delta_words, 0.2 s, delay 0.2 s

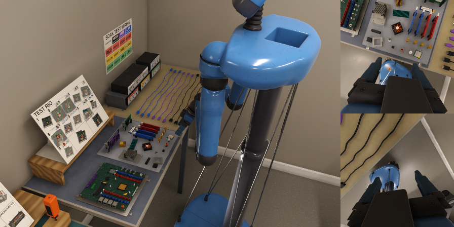R 324 1082 1771, 0 100 0, 77 0 64, 94. L 103 1021 1302, -46 89 1, 20 9 98, 83. Base. Camera 1178, 3 58 82, 100 -5 0

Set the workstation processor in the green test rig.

R away 1 tipaway 0 L left 18 down 46 away 46 tipaway 8 ccw 31 tipright 12 close 38 B500500500
